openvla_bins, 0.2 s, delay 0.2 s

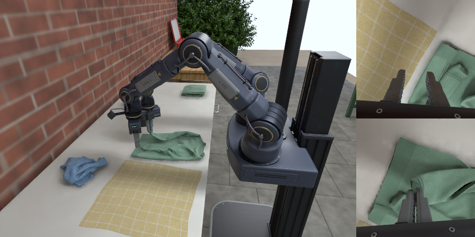R -143 56 1170, 3 89 46, 92 -20 34, 3. L -174 100 989, 4 89 46, -17 -45 88, 32. Base. Camera 1457, -3 -89 -46

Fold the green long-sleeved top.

126 138 130 129 130 130 6 128 128 128 128 128 128 75 128 128 128
